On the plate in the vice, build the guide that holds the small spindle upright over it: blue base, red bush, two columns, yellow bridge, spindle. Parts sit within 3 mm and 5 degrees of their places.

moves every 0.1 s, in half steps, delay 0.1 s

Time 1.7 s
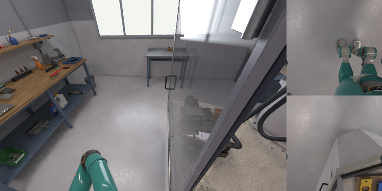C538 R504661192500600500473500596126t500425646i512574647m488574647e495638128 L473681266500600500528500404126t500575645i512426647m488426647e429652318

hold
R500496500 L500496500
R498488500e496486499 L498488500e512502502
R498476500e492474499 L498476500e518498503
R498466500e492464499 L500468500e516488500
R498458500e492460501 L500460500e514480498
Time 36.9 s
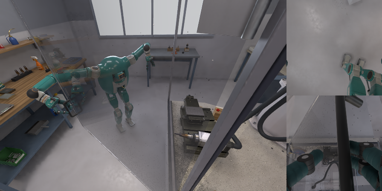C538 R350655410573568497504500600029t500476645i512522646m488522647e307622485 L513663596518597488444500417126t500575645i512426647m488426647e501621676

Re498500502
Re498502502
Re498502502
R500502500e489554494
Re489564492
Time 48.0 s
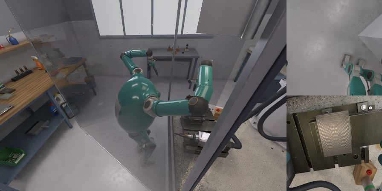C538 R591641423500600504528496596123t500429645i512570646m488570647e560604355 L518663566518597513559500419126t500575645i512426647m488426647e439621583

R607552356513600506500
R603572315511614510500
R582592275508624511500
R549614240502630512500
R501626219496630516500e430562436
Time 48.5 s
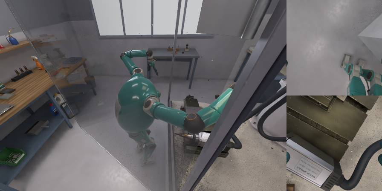C538 R618657380502599516595494530123t500429645i512570646m488570647e551617339 L518663566518597513559500419126t500575645i512426647m488426647e439621583

R452632212489628519500e423554445
R407624230483620518500
R373612258479608519500
R361590300481590518500
R367570344482572516500
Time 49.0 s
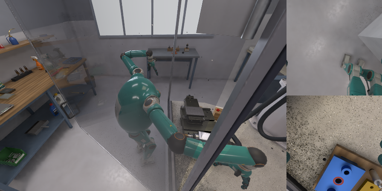C538 R603690307498600505567505426123t500429645i512570646m488570647e532632325 L518663566518597513559500419126t500575645i512426647m488426647e439621583

R392548392484554512500e455512488
R430528438489532508500
R469510475
R493502495498502502500
hold
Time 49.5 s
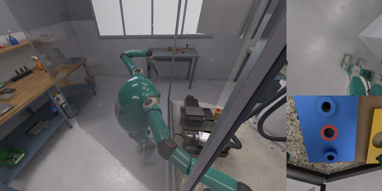C538 R579702281489599497529501404123t500429645i512570646m488570647e522636322 L518663566518597513559500419126t500575645i512426647m488426647e439621583

R502500500
R502502500
R501530508e494522497
R502566516e493538495
R502578514
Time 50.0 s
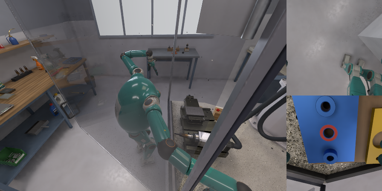C538 R579704282488599496529500404123t500429645i512570646m488570647e521637321 L518663566518598513559500419126t500575645i512426647m488426647e439621583

R501568508
R499554504
R500540502
R500522500
R500508500
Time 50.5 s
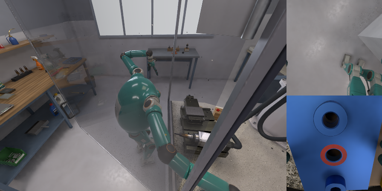C538 R579721284488599496529500404123t500429645i512570646m488570647e522645321 L518663566518597513559500419126t500575645i512426647m488426647e439621583

hold
Rt500504500i500497500m500497500
Rt500512500i500488500m500489500
Rt500512500i500488500m500488500
Rt500504502i500497501m500498501
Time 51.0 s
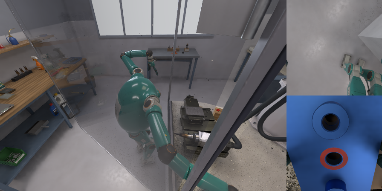C538 R579722284489599496529500404114t500434645i512565647m488566647e522646321 L518663566518597513559500419126t500575645i512426647m488426647e439621583

Rt500512503i500492502m500493502
Rt500524503i500483503m500484503
Rt500528502i500479503m500479503
Rt500528501i500477502m500478502
Rt500529500m500478501
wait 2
R500478498
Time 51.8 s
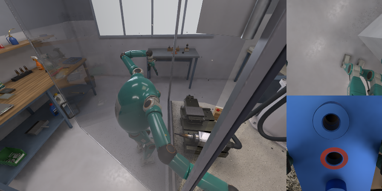C538 R579722284489599496529500404105t500439646i512561647m488561648e522646321 L518663566518597513559500419126t500575645i512426647m488426647e439621583

R500452498
R502428500
R500418502
R500444502
R500478500
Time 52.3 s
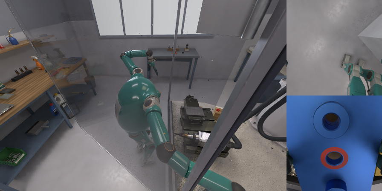C538 R579709284489599496529500404105t500439646i512561647m488561647e520640321 L518663566518597513559500419126t500575645i512426647m488426647e439621583

hold
hold
R511474510500494500500
R523452519498488500500
R535434537498478500500
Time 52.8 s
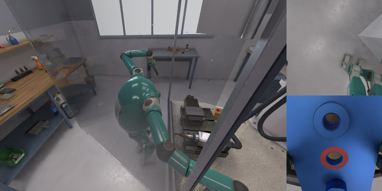C538 R580705284489599496531500405105t500439646i512561647m488561647e520639321 L519663566518597513559500419126t500575645i512426647m488426647e439621583

R541428554500468500500
R541428568500460500500
R533434577500458500500
R528440587500454500500e504484503
R524446590500452500500e506484503
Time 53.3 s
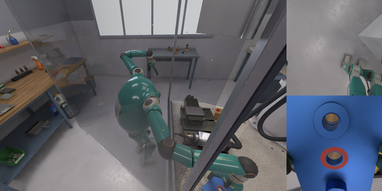C538 R590688299491599492558499419105t500439646i512561647m488561647e522635322 L519663566518597513559500419126t500575645i512426647m488426647e439621583

R519450594502452502500
R516454597502450502500
R516460599500448500500
R512464601500448500500
R510464602502446500500
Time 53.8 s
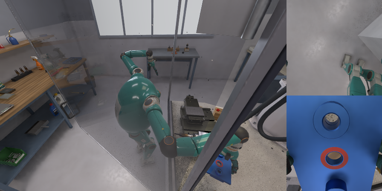C538 R595676325495599488589499455105t500439646i512561647m488561647e524632323 L519663566518597513559500419126t500575645i512426647m488426647e439620583

R507466604502444500500
R505470604502446500500
R505474604500446500500
R503476604500444500500
R501478605502444500500
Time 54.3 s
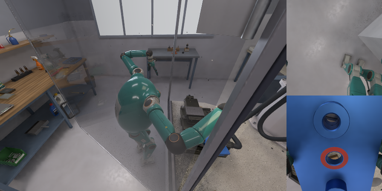C538 R597669353501599487600500505105t500439646i512561647m488561647e532629325 L519663566518597513559500419126t500575645i512426647m488426647e439620583

R501480605502444500500
R500484603500444500500
R499486607500442500500
R499488605502444500500
R497490605502444500500
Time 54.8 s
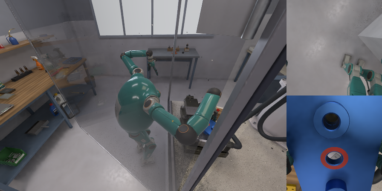C538 R597665379507599489586500552105t500439646i512561647m488561647e544622332 L519663566518597513559500419126t500575645i512426647m488426647e439620583

R497492607500442500500e548466545
R497498607500442500500e551472552
R497504605502442500500
R498512601502444500500
R497522591500450500500
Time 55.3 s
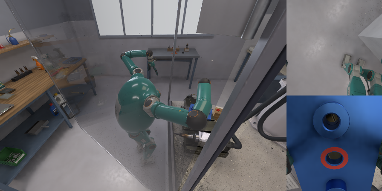C538 R596665411511599494541501591105t500439646i512561647m488561647e558613346 L519663566518598513559500419126t500575645i512426647m488426647e439621583

R497532560500466500500
R500534528502480498500
R501522508
R500504500502498500500t500528500i500477501m500477501
R500496500
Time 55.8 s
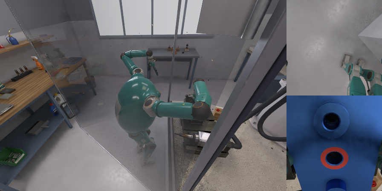C538 R596673425512599498513500599105t500439646i512561647m488561647e564611355 L519663566518597513559500419126t500575645i512426647m488426647e439621583

hold
hold
R500500498
R498504498498500500500
R498506500498500502500
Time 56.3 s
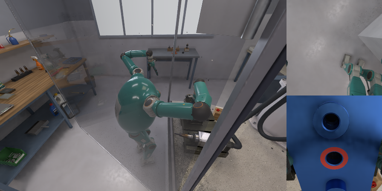C538 R596674425512599498513500599105t500438646i512561647m488561647e564611355 L519663566518597513559500419126t500575645i512426647m488426647e439621583

R498506502
R498508500
R498508500
R500506500
R500506500
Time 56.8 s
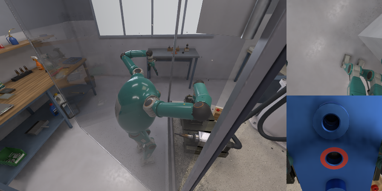C538 R595677425511599498513501599105t500438646i512561647m488561647e565611355 L519663566518597513559500419126t500575645i512426647m488426647e439621583

R500506500
R500506500
R500508500
R500512500
hold
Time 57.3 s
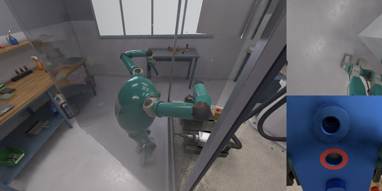C538 R595678425511599498513501599105t500438646i512560647m488560647e565611355 L518663566518597513559500419126t500575645i512426647m488426647e439621583

R502490500
hold
hold
hold
hold
hold
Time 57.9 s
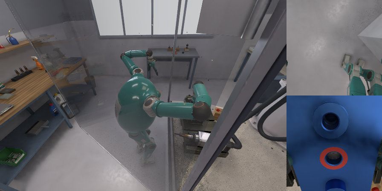C538 R595679425511599497513501599105t500438646i512560647m488560647e565611356 L518663566518597513559500419126t500575645i512426647m488426647e439621583

R504498501t500518502i500487502m500487502
R504492501t500503500i500498500m500498500
R502458500t500499500i500501500m500501500
R496418501500502500500t500506501i500498500m500498500
R469412508500508500500t500518501i500489501m500489501
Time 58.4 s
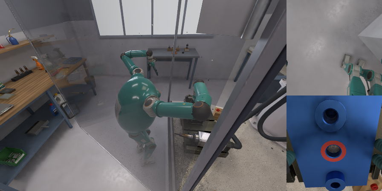C538 R595676425511599498513501599107t500437645i512562647m488561647e565611355 L518663566518597513559500419126t500575645i512426647m488426647e439621583

R450438511500512498500t500528500i500481502m500481502
R463468507500508498500t500498499i500499499m500500499
R488490502t500497499i500497499m500498499
Rt500496499i500493498m500494498
Rt500506499m500491499
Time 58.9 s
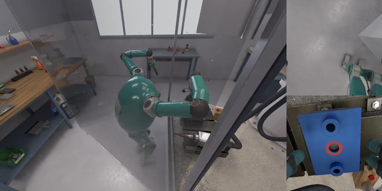C538 R588661427512599497519500598085t500449646i512551647m488552647e562606355 L518663566518598513559500419126t500575645i512426647m488426647e439621583

Rt500510500i500489500m500489500
Rt500510500i500488500m500488500
Rt500507500i500488500m500488500
Rt500506500i500489500m500488500
Rt500510500i500495500m500495500
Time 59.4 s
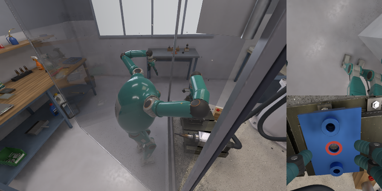C538 R588661427512599497519501598055t500461646i512533647m488534647e562606355 L518663566518597513559500419126t500575645i512426647m488426647e439621583

Rt500505500i500496500m500495500
R500498498t500505500
R503498496500502500500t500506499i500495499m500494499
R505496495t500515496i500488497m500488497
R507496491500502498500t500502500i500501500m500501500
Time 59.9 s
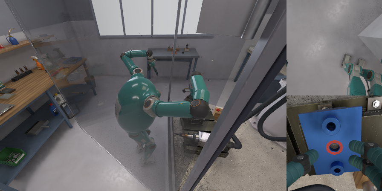C538 R588661426512599497520501598038t500471645i512526646m488526646e562606355 L518663566518597513559500419126t500575645i512426647m488426647e439621583

R510494487501504496500i500504501m500504501
R512492486501504496500
R514492484501504496500e487494490
R517490480501506496500i500501500e483492490
R518488476501508496500t500499500e484496488
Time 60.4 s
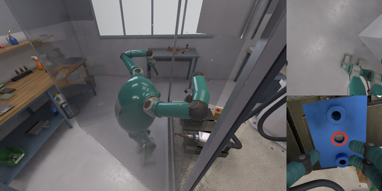C538 R592659422515599497523499597039t500472646i512528647m488528647e560606353 L518663566518597513559500419126t500575645i512426647m488426647e439621583

R518488472501508496500e484500484
R521486469501508496500e482500481
R521488467503508496500e480502481
R523488465503508496500e481504479
R523486465503508494500e481506479
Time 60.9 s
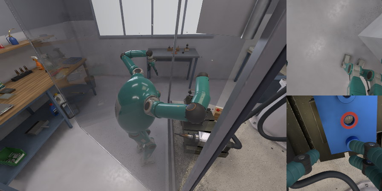C538 R597656414518598497531497595040t500471646i512528646m488528647e555606348 L518664566518598513559500419126t500575645i512426647m488426647e439621583

R521488463505508495500e481508479
R522492461507510497500e483514477
R524490461507510497500e485516478
R524494461506508499500e489518480
R522498461506506499500e489520480
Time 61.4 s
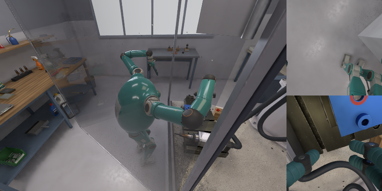C538 R604653404522598501538491592040t500471646i512528646m488528647e550609342 L518663566518597513559500419126t500575645i512426647m488426647e439621583

R521500463508506499500e489522480
R521504467510506499500e495528481
R522508471510504501500
R522512475508502501500
R521514481510502501500e508532489
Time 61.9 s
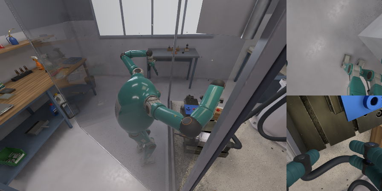C538 R610654394521597509543483589040t500471646i512528646m488528647e548616337 L518663566518597513559500419126t500575645i512426647m488426647e439620583

R522516487510500503500e512534490
R523518493510496503500e517534494
R524520501510494503500e522532499
R523524507507494505500e524532501
R522522513507492505500e527528506
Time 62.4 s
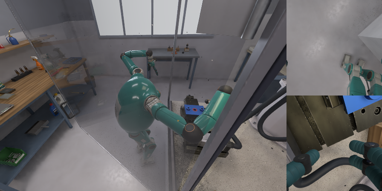C538 R616658392518597518542476588040t500471646i512528646m488528647e552625335 L518663566518597513559500419126t500575645i512426647m488426647e439621583

R523520519506490503500e529522510
R523520525504488503500e534522515
R522520529503486505500e534518517
R522514533504486503500e535512521
R519514537500486502500e535510521
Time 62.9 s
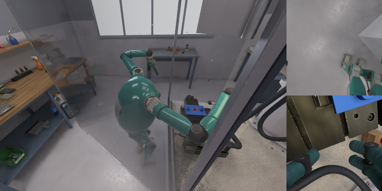C538 R622664398511596524533473591040t500471646i512528646m488528647e560632338 L518663566518597513559500419126t500575645i512426647m488426647e439621583

R519512539498486502500e535502525
R516508541498484502500e533494527
R515506538496484499500e532494529
R515500538494484499500e530486531
R513498538494486499500e530484533
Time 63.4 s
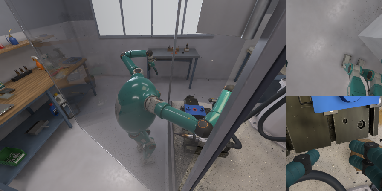C538 R626666408507597524521475595040t500471646i512528646m488528647e570632346 L518663566518598513559500419126t500575645i512426647m488426647e439621583

R513496536492486497500e528484532
R512496532490486497500e524478532
R512492530490488497500e520472531
R510490528490488497500e514476526
R509490525490488497500e516478529
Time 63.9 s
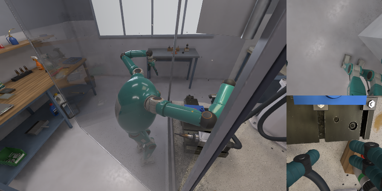C538 R630665417506598517508483598040t500471646i512528646m488528647e577626355 L518663566518597513559500419126t500575645i512426647m488426647e439621583

R507486521491490495500e512476526
R508488517491492495500e509474523
R508486515491492495500e509476523
R506486513491494495500e505476519
R507488511493494495500e505478519
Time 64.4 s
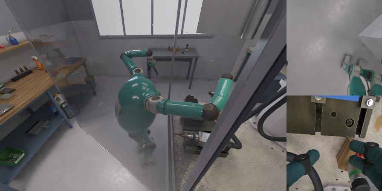C538 R632662423509599508498493600040t500471646i512528646m488528647e581620362 L518663566518598513559500419126t500575645i512426647m488426647e439621583

R505486509493494495500e504480515
R505490507492496497500e504482515
R503492505494498497500e502486512
R503492505496498497500e501488508
R502496502e501494506
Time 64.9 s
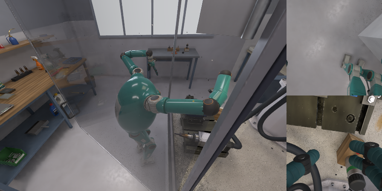C538 R633659425512599502494498600040t500471646i512528646m488528647e581615366 L518663566518597513559500419126t500575645i512426647m488426647e439620583

R502496500e501496504
R500498500498500500500e502498502
Re502498502
hold
hold
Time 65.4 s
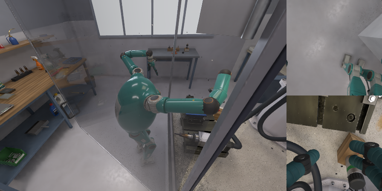C538 R634658425513599501493500600040t500471646i512528646m488528647e581614367 L518663566518598513559500419126t500575645i512426647m488426647e439620583

R516506514
R532512531500498498500
R550520547
R561524557e533508569
R564528562
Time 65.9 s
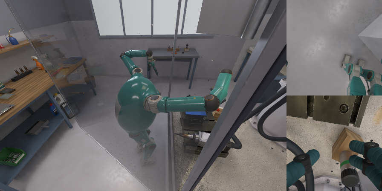C538 R642661433513599501493500600040t500471646i512528646m488528647e586615374 L518663566518597513559500419126t500575645i512426647m488426647e439620583

R564526564
R564522562
R562526559
R553522550
R541516538
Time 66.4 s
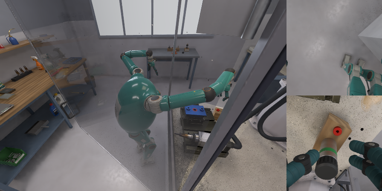C538 R658667448513599501493500600040t500471646i512528646m488528647e594620400 L518663566518597513559500419126t500575645i512426647m488426647e439621583

R522508519
hold
R500500500
hold
R502506500
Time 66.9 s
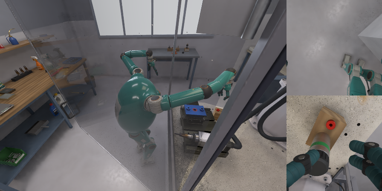C538 R663670453513599501493500600040t500471646i512528646m488528647e594623411 L518663566518597513559500419126t500575645i512426647m488426647e439621583

R505534491
R508568483502502502500e505528477
R508586485e509536481
R507590495e508540489
R504590501
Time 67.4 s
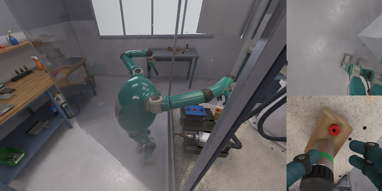C538 R665685450512599501494499600040t500471646i512528646m488528647e596629408 L518663566518597513559500419126t500575645i512426647m488426647e439621583

R504584503
R504550501
R502518500
hold
hold
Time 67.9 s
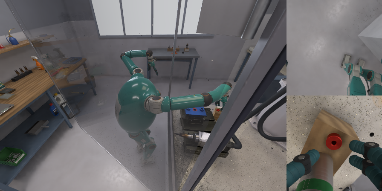C538 R665699450513599501494499600040t500471646i512528646m488528647e597637407 L518663566518597513559500419126t500575645i512426647m488426647e439621583

R500516500
R500532498
R500538500
R500532500
R500520500
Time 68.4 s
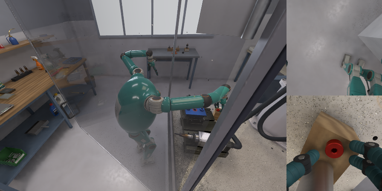C538 R665705450512599501493500600040t500471646i512528646m488528647e597640407 L518663566518598513559500419126t500575645i512426647m488426647e439621583

hold
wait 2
R500502500
R500500500t500504500i500497501m500495500
R500498500t500512500i500489501m500487500
Ri500489500
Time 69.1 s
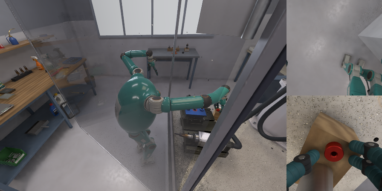C538 R665706450513599501493499600037t500473645i512527647m488526647e597641407 L518663566518598513559500419126t500575645i512426647m488426647e439621583

Rt500511500i500487500m500494500
Rt500498500i500494500m500495500
Rt500502499i500499499m500498499
Rt500505498i500497498m500495498
Rt500511497i500495498m500495498
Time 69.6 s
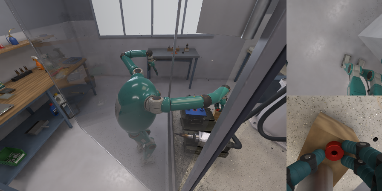C538 R665706450513599501494499600021t500479646i512518647m488516647e597641407 L518663566518597513559500419126t500575645i512426647m488426647e439621583

Rt500509497
Rt500506498i500496499m500497499
Ri500495498
hold
hold
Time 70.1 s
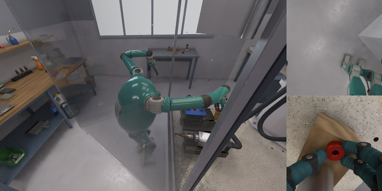C538 R665706450513599501494500600018t500482645i512519647m488516646e597641407 L518663566518597513559500419126t500575645i512426647m488426647e439621583

R500482500
R498460500
R488434496500502500500e495456481
R475420490500504500500
R458414482500504500500t500506498m500496499
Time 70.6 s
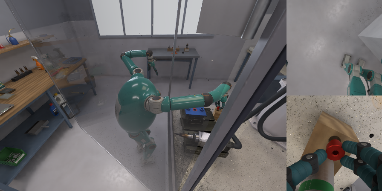C538 R664696450513599501494500600018t500482645i512519646m488516646e597636405 L519663566518597513559500419126t500575645i512426647m488426647e439621583

R443420478500506502500t500507498i500494499
R431428474500506502500t500508497i500493498m500495498
R423434473500506500500e474454426
R417442470500506500500e472458429
R414448468500506502500m500497499e469462435
